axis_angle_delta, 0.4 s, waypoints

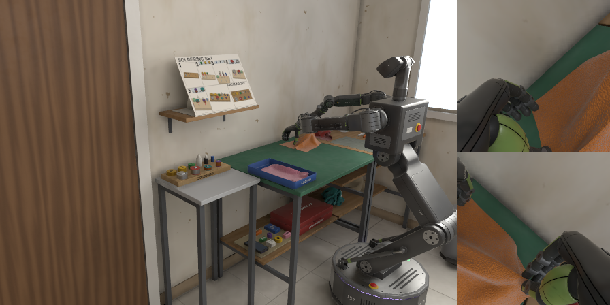R 670 -156 98, 0 -1 -100, 98 17 -1, 0, tips 15 37 125, 22 51 126, 4 51 127, -13 47 122, -28 49 110. L 685 27 43, 18 0 -98, -98 8 -18, 52, tips 14 -13 125, 21 -80 126, 4 -80 125, -13 -81 122, -27 -83 110. Base. Camera -854 1781 711, 74 -59 -31, -62 -78 0

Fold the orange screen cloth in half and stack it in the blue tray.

right position: 0.0 0.1 -0.1; thumb: 0.1 2.1 -0.8; index: -0.2 -1.1 -0.5; middle: 0.1 -0.8 -0.4; ring: 0.0 0.0 0.0; little: 0.0 0.1 0.0
left position: -1.5 -0.9 0.3; rotation: 0.11 0.91 -0.41 5.2; gripper: 5.2; thumb: 0.0 0.0 0.0; index: 0.0 0.1 0.0; middle: 0.0 0.1 0.0; ring: 0.0 0.0 0.0; little: 0.0 0.1 0.0
base: 0.0 0.0 0.0
